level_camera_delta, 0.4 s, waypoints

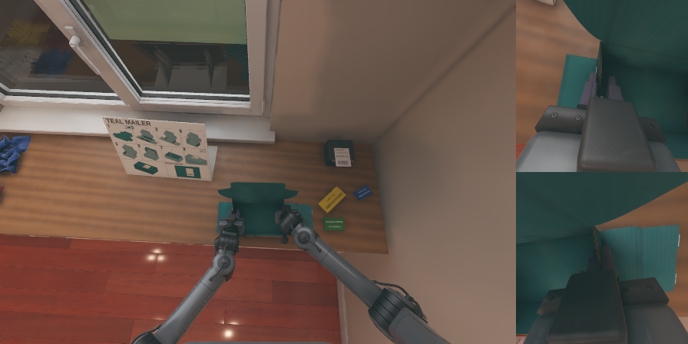R 116 962 182, -2 92 38, 100 1 3, 7. L -103 941 171, 1 74 67, 100 0 -2, 21. Base. Head 0 69. Camera 1721, 0 93 36, 100 0 0

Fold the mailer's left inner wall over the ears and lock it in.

R502506499501501499494 L491471499500499501505 B500500500 E501500
